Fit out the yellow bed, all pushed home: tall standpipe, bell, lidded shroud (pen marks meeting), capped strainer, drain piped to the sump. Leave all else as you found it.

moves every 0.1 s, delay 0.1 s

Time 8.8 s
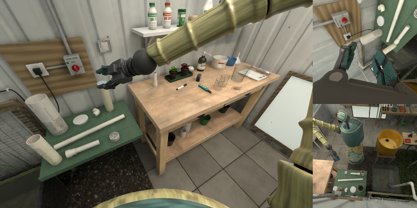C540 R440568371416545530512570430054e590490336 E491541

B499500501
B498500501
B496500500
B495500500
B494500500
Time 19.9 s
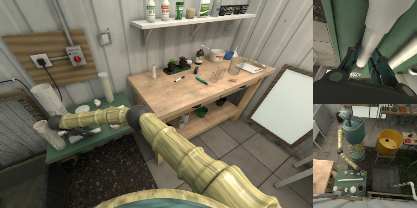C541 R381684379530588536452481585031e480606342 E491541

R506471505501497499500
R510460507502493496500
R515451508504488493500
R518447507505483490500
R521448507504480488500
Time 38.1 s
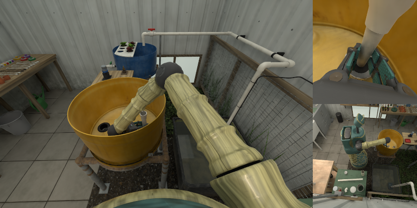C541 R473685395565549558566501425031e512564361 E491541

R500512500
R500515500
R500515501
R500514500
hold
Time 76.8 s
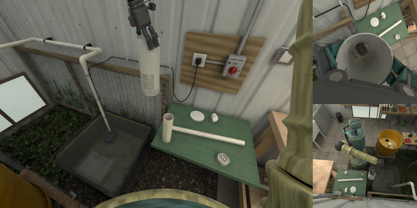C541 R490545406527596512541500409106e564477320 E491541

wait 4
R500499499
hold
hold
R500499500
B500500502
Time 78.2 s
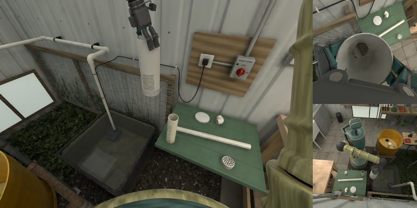C541 R490545406527596512541500409106e566477319 E491541

B500500550
B500500556
R498498500 B500500562
B500500568
R498499499 B500500573
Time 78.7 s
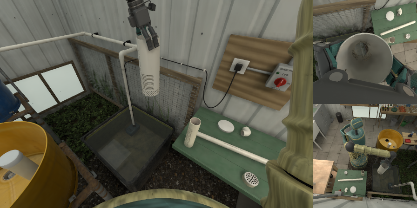C541 R490545406527596512541500409106e567477318 E491541

B500500576
B500500578
B500500580
B500500582
B500500582
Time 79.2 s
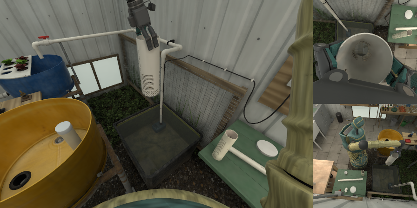C541 R490545406527596512541500409106e567477318 E491541

B500500580
B500500577
B500500575
B500500571
B500500566
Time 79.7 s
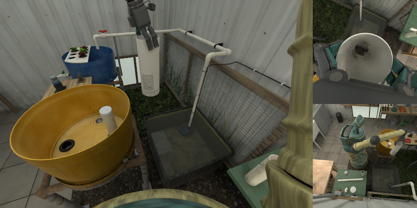C541 R490545406527596512541500409106e567477318 E491541

B500500560
B500500554
R501499499 B500500546
B500500539
B500500531
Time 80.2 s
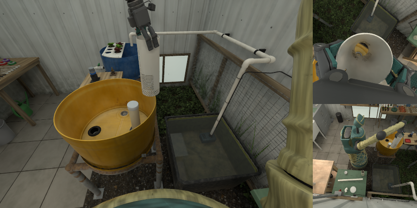C541 R490545405527595512541499409106e566477319 E491541

R501498500 B500500522
R502498500 B500500513
hold
R502499499
hold
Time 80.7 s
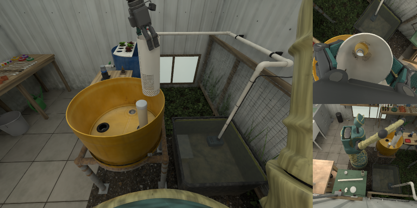C541 R490545406527596512541500409106e565477320 E491541

hold
hold
R495501497500502500500
R490504493500505500500
R480509488500510500500
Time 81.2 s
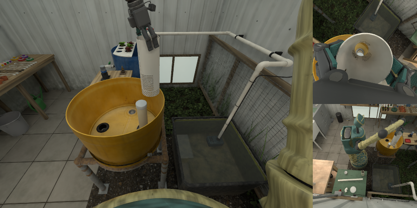C541 R490546405527596511540500408106e564477320 E491541

R473514483500514500500
R472520483500514500500
R477525486500511500500
R487533492500507500500e486504506
R495541496500503500500e492507508
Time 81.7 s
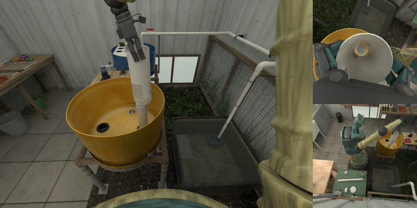C541 R477557397529596505517500402106e554477321 E491541

R499546498e496510511
R501548499e497513514
R501548500e496514515
R500549500e495514515
R500549499e493515516
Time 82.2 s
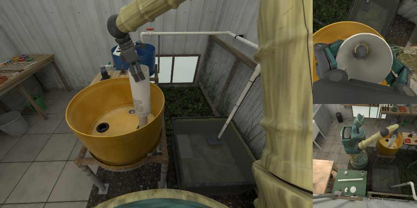C541 R476583397529596505516500401106e550483327 E491541

R500548499e492516516
R501548499e492518516
R501548500e491519516
R501547500e490519516
R501543500e490518514
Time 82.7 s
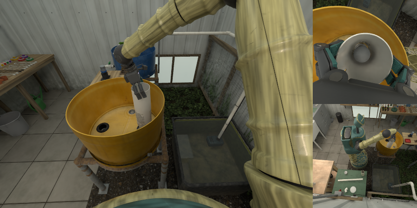C541 R477611397529596504516500401106e546492336 E491541

R500531499
R499518499
R500507499
R500501499
hold
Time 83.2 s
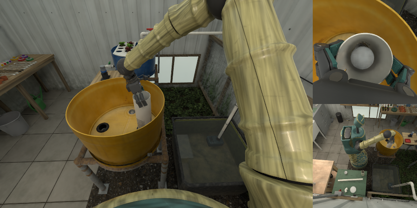C541 R477624397529596504516500401106e543499341 E491541

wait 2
R500499500500501500500
R499499500
hold
R499498499
hold
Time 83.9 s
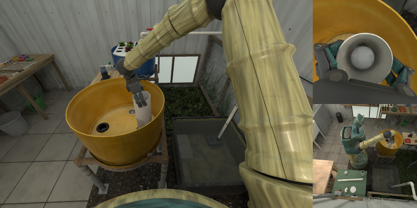C541 R477624397529596504515500401106e543499341 E491541

hold
R497502500
R494504501
R494506501
R497506500
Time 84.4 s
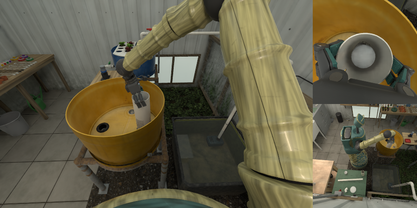C541 R475625397529596504515500401106e541500342 E491541

R499503499
hold
hold
R499502500
R500506500
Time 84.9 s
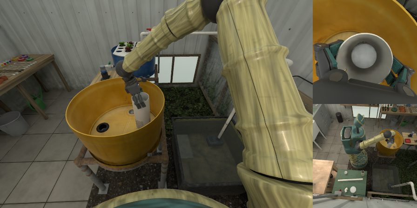C541 R474627397529596504515500401106e540501342 E491541

R500507500
R500505500
R500502499
R500500499
hold
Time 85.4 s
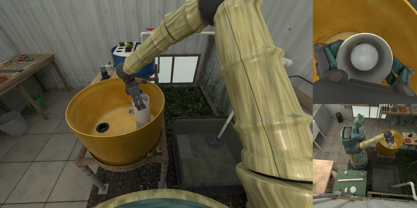C541 R475630397529596504515500401106e540502344 E491541

hold
R499504500
R499510500
R500513500
R500511500e495504503
R500506499
